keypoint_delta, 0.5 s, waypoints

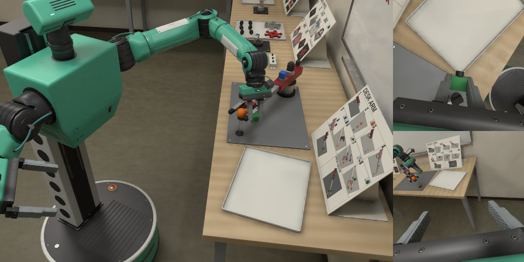R -322 589 516, 85 44 28, 25 12 -96, 110. L 225 773 1042, 7 96 -28, -97 0 -24, 27. Base. Camera 938, 0 63 78, 100 -1 0

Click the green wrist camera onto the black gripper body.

R500500500 L523476594486500519433500483 B500500500
